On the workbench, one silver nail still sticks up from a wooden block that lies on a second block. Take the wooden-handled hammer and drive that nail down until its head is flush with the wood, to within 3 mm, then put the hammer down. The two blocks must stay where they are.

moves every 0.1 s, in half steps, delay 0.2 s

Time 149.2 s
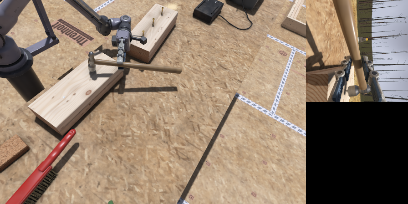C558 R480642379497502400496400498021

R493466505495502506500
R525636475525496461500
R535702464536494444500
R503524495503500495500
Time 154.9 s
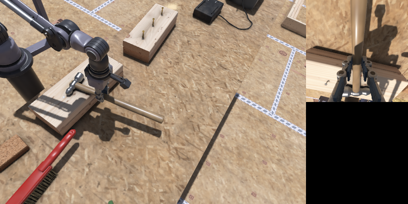C558 R466654345494600506463504407022

hold
hold
R499506502
R496516503499500497500
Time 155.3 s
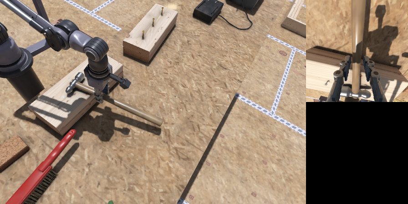C558 R466654345495600507463505407032

R496522503500500496500
R497522501
R497516501501500498500
hold
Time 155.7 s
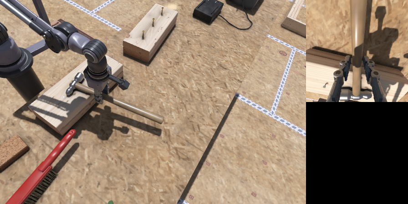C558 R466657346497600507463505407032

R500502500
hold
hold
R500500500500500500468
hold
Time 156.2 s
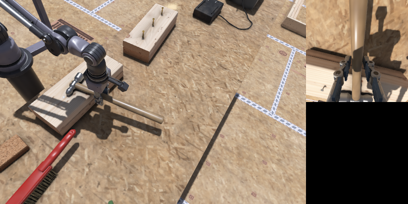C558 R466659346498600507463506407032

hold
hold
hold
hold
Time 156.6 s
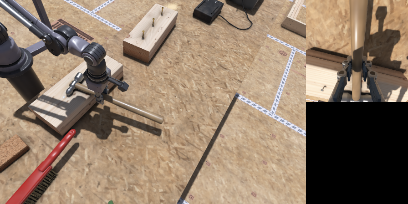C558 R466659346498600507463506407021

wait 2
R500494500493500501500
R500488500485500503500
R502482501476496508500
R501476503467494512500
R503472504459492513500
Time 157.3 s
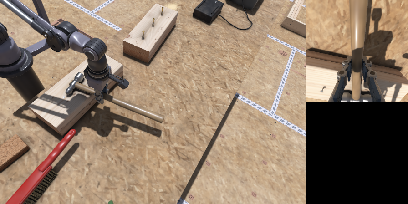C558 R466657346495600496464495407021

R503474506458492512500
R503476508458490512500
R503478511458488512500
R504480514458486512500
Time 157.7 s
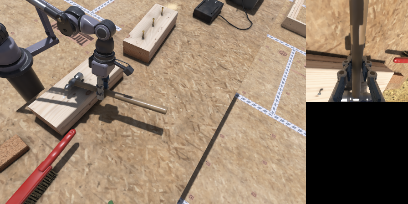C558 R466652347488593465472463411021

R508482515456486511500
R509482521457486509500
R512480524458486507500
R515474528456486506500
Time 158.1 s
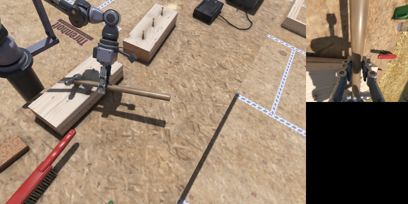C558 R468648350487576436485435426021

R517466532457488505500
R519460537457488505500
R524458540455490504500
R528460542453492503500
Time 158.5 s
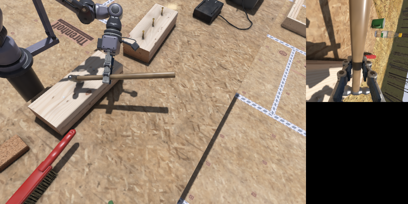C558 R471641357493550414493414450021

R529462544454492501500
R529470544457494500500
R530478543462498500500
R524488533470500500500
